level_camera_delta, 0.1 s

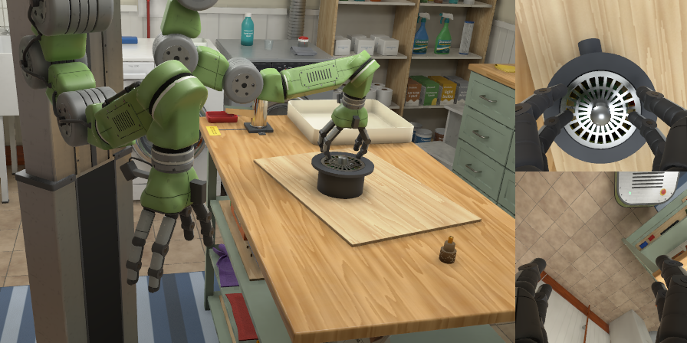R -103 477 790, 0 100 0, 45 0 89, 126, tips 18 -74 147, 18 74 147, -18 74 147, -18 -74 147. L 264 578 1553, -5 97 23, 97 0 22, 82, tips 18 49 147, 18 -48 147, -18 -44 147, -18 44 147. Base. Camera 696, 2 39 92, 100 -5 0

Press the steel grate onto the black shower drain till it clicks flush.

R500500500r500500500 L500500500500500500532t500517500i500481500m500482499r500518500 B500500500
